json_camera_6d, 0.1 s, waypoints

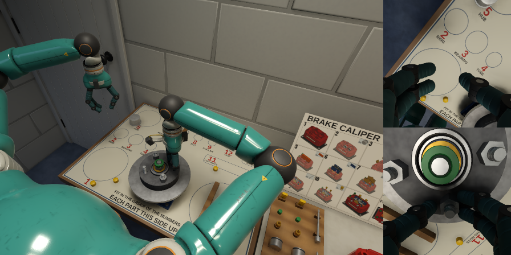R -63 121 733, -4 74 67, -23 -66 72, 24, tips 0 -21 145, 12 20 147, -12 20 147. L -331 -81 806, -4 74 67, 97 -13 20, 27, tips 0 23 145, 12 -21 146, -12 -22 146. Base. Camera 710, 5 -74 -67
{"right": {"position": [-0.063, 0.121, 0.733], "rotation": [-0.973, 0.127, -0.194, -0.229, -0.656, 0.720], "gripper": 0.024, "thumb": [0.000, -0.021, 0.145], "index": [0.012, 0.020, 0.147], "middle": [-0.012, 0.020, 0.147]}, "left": {"position": [-0.331, -0.081, 0.806], "rotation": [-0.233, -0.663, 0.712, 0.972, -0.126, 0.200], "gripper": 0.027, "thumb": [0.000, 0.023, 0.145], "index": [0.012, -0.021, 0.146], "middle": [-0.012, -0.022, 0.146]}, "base": [0.000, 0.000, 0.000]}

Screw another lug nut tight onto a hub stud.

{"right": {"position": [-0.063, 0.121, 0.733], "rotation": [-0.971, 0.132, -0.200, -0.237, -0.655, 0.718], "gripper": 0.022, "thumb": [0.000, -0.019, 0.145], "index": [0.012, 0.017, 0.147], "middle": [-0.012, 0.017, 0.147]}, "left": {"position": [-0.331, -0.080, 0.806], "rotation": [-0.243, -0.663, 0.709, 0.969, -0.127, 0.213], "gripper": 0.026, "thumb": [0.000, 0.023, 0.145], "index": [0.012, -0.021, 0.146], "middle": [-0.012, -0.021, 0.147]}, "base": [0.000, 0.000, 0.000]}
